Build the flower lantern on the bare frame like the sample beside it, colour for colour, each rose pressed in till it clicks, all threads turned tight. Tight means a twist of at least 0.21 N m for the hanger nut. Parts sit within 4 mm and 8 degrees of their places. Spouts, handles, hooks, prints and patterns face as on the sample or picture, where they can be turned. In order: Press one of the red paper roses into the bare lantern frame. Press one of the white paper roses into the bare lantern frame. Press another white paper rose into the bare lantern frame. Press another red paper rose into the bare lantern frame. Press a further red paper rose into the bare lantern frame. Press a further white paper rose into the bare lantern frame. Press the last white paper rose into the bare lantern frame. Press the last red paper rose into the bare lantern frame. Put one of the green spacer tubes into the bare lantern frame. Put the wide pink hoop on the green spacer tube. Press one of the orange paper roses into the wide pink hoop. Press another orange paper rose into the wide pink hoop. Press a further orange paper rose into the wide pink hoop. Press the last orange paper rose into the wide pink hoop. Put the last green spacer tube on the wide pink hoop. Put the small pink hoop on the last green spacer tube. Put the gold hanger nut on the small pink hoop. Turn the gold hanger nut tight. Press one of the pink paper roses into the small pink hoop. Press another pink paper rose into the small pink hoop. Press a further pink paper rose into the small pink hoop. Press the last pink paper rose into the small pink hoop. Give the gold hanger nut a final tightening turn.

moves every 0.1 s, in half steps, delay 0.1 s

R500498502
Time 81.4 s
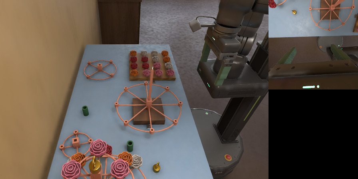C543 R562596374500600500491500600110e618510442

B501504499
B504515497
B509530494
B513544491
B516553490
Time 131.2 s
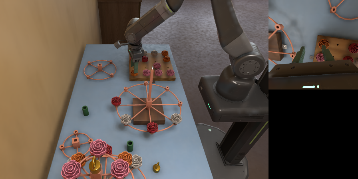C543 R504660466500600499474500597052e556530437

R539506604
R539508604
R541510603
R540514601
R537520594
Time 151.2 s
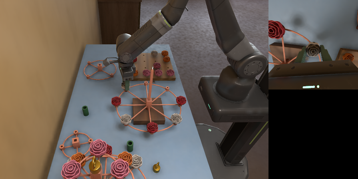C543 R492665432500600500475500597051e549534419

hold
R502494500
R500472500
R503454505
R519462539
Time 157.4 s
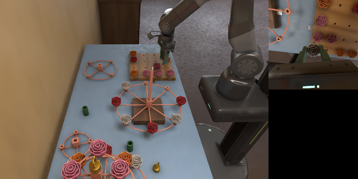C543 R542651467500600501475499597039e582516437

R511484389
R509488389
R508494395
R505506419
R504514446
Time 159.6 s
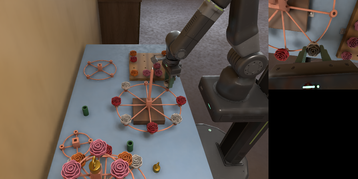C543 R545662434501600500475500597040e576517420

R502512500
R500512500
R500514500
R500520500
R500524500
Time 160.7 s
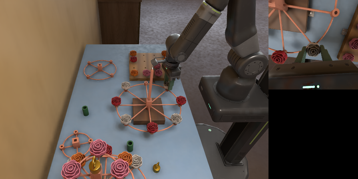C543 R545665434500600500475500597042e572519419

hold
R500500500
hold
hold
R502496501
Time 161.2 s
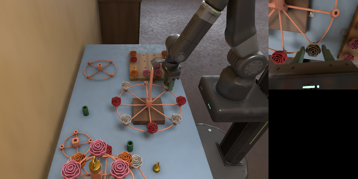C543 R545665434500600500474500597052e572519419

R502472501
R499452506
R480462538
R458488576
R447506597
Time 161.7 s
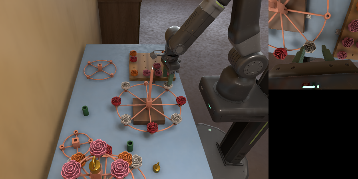C543 R542658439500600500474500597052e580515422

R445508599
R445508599502500500500
R445508599
R445508599
R447508599
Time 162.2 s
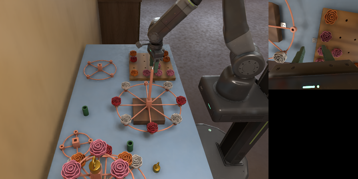C543 R527660466500600500475501597052e568522436

R447508597
R447508597
R447508597
R447510597
R448516594
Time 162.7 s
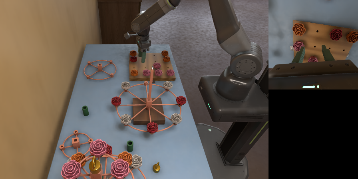C543 R512662492500600500474500597052e558532451

R453524587
R466530564
R478528538
R492516516
R499506504
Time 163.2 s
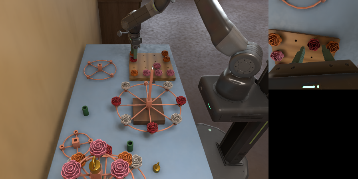C543 R502669510501600500475500597052e550545463

hold
hold
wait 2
R503496497
hold
hold
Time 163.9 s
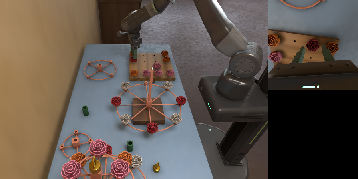C543 R502669510500600500475500597052e549545464

R501498498
hold
R501500498500500500497
R501514498
R501530498
R501532498
R501526498500500500497
R501516498
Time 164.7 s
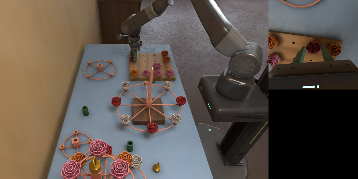C543 R502674510500600500475500597049e547548465

R501508498500500502497
R502502500
R502500500500502500497
hold
R501498498500500500500
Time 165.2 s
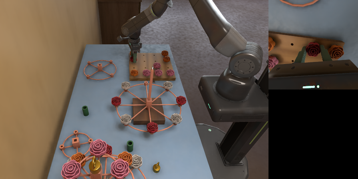C543 R502677510500600500475500597042e546550465

R501498498500500500497
hold
hold
hold
hold
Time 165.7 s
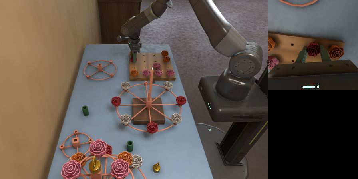C543 R502677509500600500475500597039e546550465

hold
R501494498
R501472498
R503446495
R509428475
R513424450
R519436424
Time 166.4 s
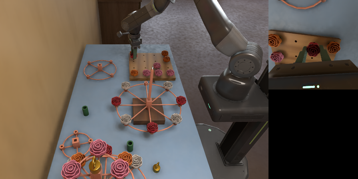C543 R503668508500600500475500597039e550543462

R523452406
R525464397
R527468395500500500500
R527472395
R527472395
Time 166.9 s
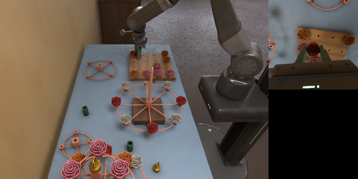C543 R508655484500600500475500597039e560529446

R527474395
R527478395
R527482397
R526488403
R521500423
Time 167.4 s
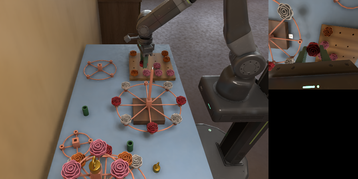C543 R515649456500600500475500597039e570520430

R514510447
R507510476
hold
hold
hold
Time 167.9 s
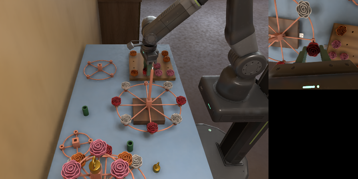C543 R518650444500600500475500597039e572519425

hold
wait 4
R500528500
R500552500
R500554500
R502538500500500502495
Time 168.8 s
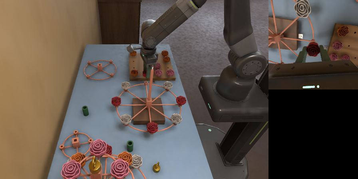C543 R518656444500600500475500597039e568521425

R504528499
R504522499500500500493
R502516500500500500500
R500510500
R502512500
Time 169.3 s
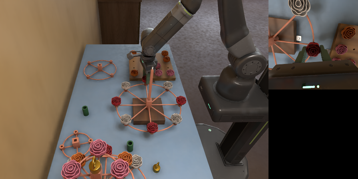C543 R518664444500600500475500597041e561525425

R502516500
R502524500
R502528500
R500530500
hold
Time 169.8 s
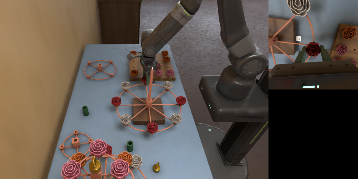C543 R518665444500600500475500597042e560526426

hold
R500516500
R500504500500500500510
R502500500
hold
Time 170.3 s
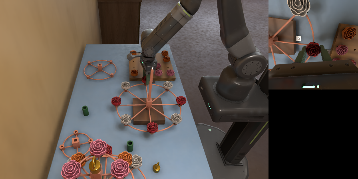C543 R518665444500600500475500597042e560526425

hold
R500494500
R502470501
R498450499500498500500
R480454486503486493500
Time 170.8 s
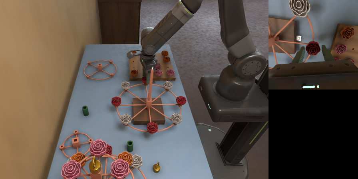C543 R518661444500600500475500597052e562524425

R461472474505474486500
R447488467507468484500
R442496464507466484500
R442502464508464484500
R443504466510466483500
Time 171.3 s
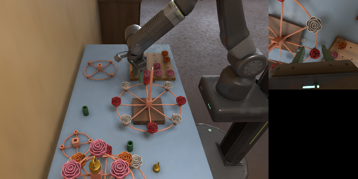C543 R506656437512599507451500587052e559526420

R443502468511466485500
R443502468511466487500
R443504468511466487500
R441504467513466487500
R439504469514466489500
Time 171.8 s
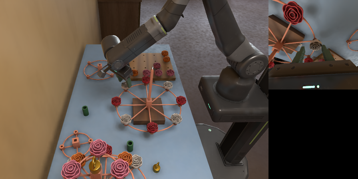C543 R490657428521595523426500568052e547537411

R441504469514466490500
R441504469515466492500
R439504469517466492500
R437504470517466492500
R437504470517466494500
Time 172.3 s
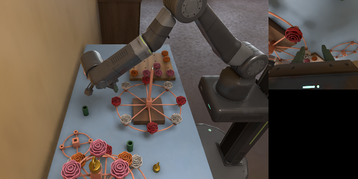C543 R473658419519588543409500541052e537550400

R437504470518466496500
R437504470518464496500
R437508470518464498500
R437510470518466498500
R437514470518466500500
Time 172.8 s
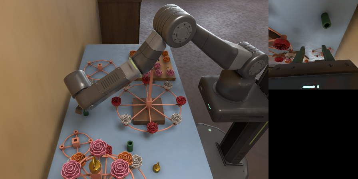C543 R456660410506579561400500510052e531565390

R442520473517468502500
R459522481513474503500
R475522489509482502500
R489512498504490501500
hold
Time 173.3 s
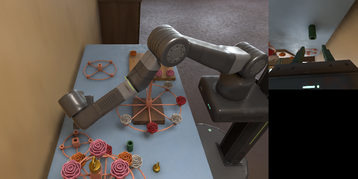C543 R444665405491571570401500487052e527578383

hold
R502498501500500500500
hold
R503508503500500500494
R504522507
R504538507
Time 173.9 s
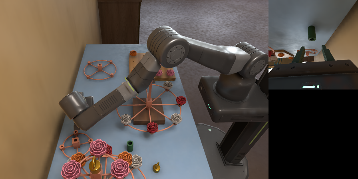C543 R444666405490571570401500486052e527578383

R503546505
R502542501
R502534501
R500520502
hold
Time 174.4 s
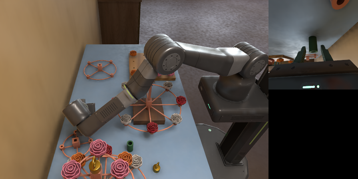C543 R444677405490571570401500486046e525585383

R502500501
R502498501500500500473
hold
hold
hold
hold
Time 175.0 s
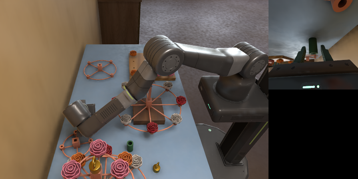C543 R444678406490571570401500486040e524586383

hold
hold
R502498501500500500493
R502498501500500500504
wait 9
R502472501500500502500
R505446503
R523424503
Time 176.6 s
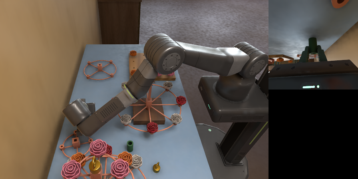C543 R444674406490570570401500486025e525584383

R544418502
R562414502
R571420504
R575424503
R577426504
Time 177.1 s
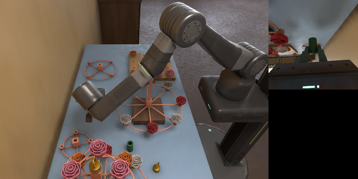C543 R458653406489570570401499486025e535561384

R579428504
R581430503
R581430503
R579428504
R579428504
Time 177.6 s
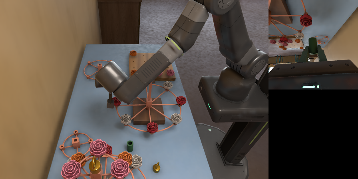C543 R479634407489571570401499486025e552539388

R579430504
R579430504
R581430503
R581430503
R581432503
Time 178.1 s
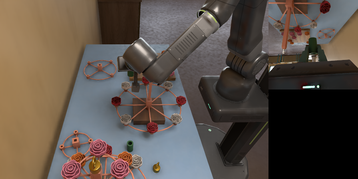C543 R500616408489570570401499486025e573523394

R581436503
R579446504
R558476503
R533506502
R513514501
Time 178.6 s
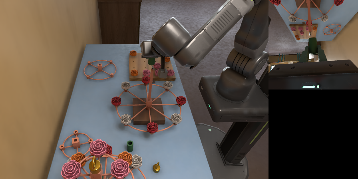C543 R519604408490571570401499486025e592513402

R504504501
hold
hold
R500510502
R500520502
R500524502
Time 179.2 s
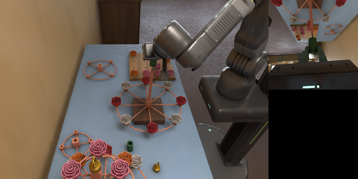C543 R519606408490571570401500486025e592513401

R500522500498500500500
R500520500
R500516502
R502510501
hold
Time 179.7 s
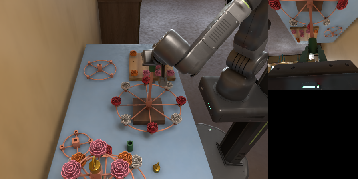C543 R519612408490571570401500486025e590514399

hold
R500498502
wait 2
R502526501
R502556501
R500578500
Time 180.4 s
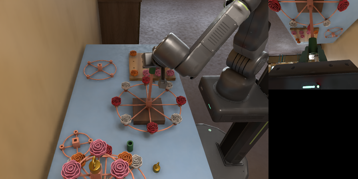C543 R519616408490571570401500486025e588515399

R500586500
R500590502
R502592501
R502590501
R502586500
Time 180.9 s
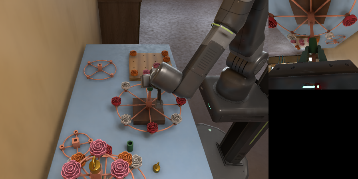C543 R519640408490571570401500486025e575523389

R500570500
R502552501
R502528501
R502512501500500500521
hold
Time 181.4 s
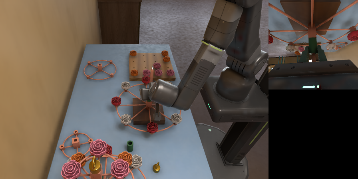C543 R519654408490571570401500486025e565532382

hold
R500502502
hold
hold
hold
R504478483
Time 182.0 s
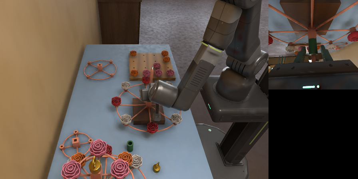C543 R519655408490571570401500486046e564533382

R507454461
R511436442
R506432439
R480454468498500499500
R448482506496502499500
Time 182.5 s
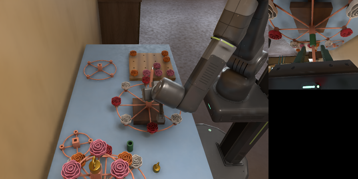C543 R520643397490571570401499486046e573527381

R423504539494502499500
R412514554492500500500
R414518563492500500500
R418518569492500500500
R423516576492500500500
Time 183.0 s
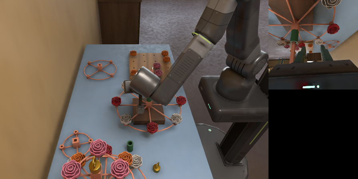C543 R501643406491575566401500487046e563531387

R429516581494500499500
R433518584494498499500
R436518587492498500500
R444518591492500500500
R448518594494500501500
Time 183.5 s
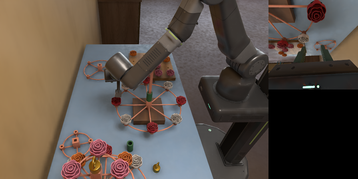C543 R481648427492580560401501487046e550537400

R453516595494500501500
R457516596492500500500
R459516598492500500500
R459516598494500499500
R459516598494500499500
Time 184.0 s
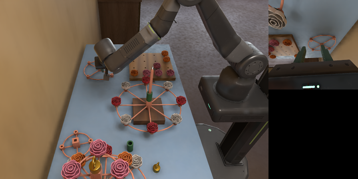C543 R468653452493584554401500487046e540543415

R459518598494500499500
R459520596492500502500
R459522594492500502500
R462526591494500499500
R464530584494500499500
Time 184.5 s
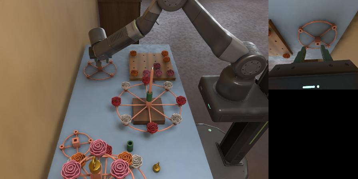C543 R457659478494587548401500488046e532554430

R473534562
R484532539498500500500
R495518514498500500500
R501504504
hold
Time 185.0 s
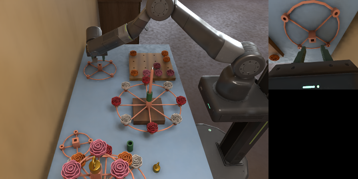C543 R450667493495589545401500488046e526566439

hold
R501498498
hold
R501498496
hold
hold
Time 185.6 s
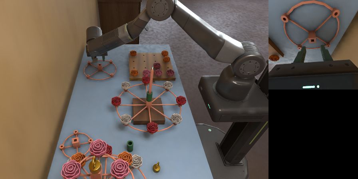C543 R450667493495589545401500488046e526565439

R501496498
hold
hold
R504514499
R504532501
R504544501
